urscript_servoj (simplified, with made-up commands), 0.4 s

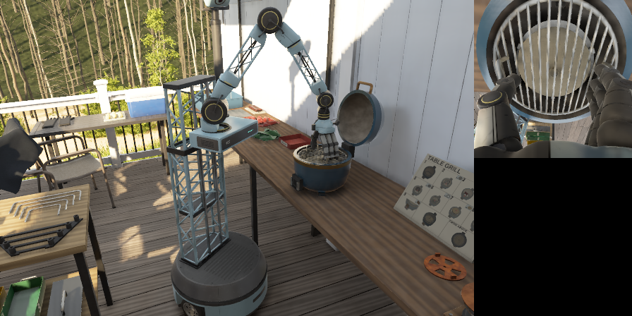R joints -34 30 -3 120 4 31 62, 531 291 215, -1 1 -100, 83 -56 -1, 138, tips 0 -76 178, 30 86 178, 0 86 178, -30 85 179. Torso joints 615. Base. Camera 1161 -1333 894, -55 74 -38, 82 57 -5
servoj([-0.5873, 0.5188, -0.0489, 2.0917, 0.0704, 0.5402, 1.0783])
rq_move(24)
set_thumb([0.000, -0.076, 0.178])
set_index([0.030, 0.086, 0.178])
set_middle([0.000, 0.086, 0.178])
set_ring([-0.030, 0.085, 0.179])
set_torso([0.615])
set_base([0.000, 0.000, 0.0000])

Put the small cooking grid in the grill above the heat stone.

servoj([-0.5870, 0.5186, -0.0484, 2.0891, 0.0709, 0.5460, 1.0780])
rq_move(30)
set_thumb([0.000, -0.079, 0.176])
set_index([0.030, 0.080, 0.178])
set_middle([0.000, 0.079, 0.178])
set_ring([-0.030, 0.080, 0.178])
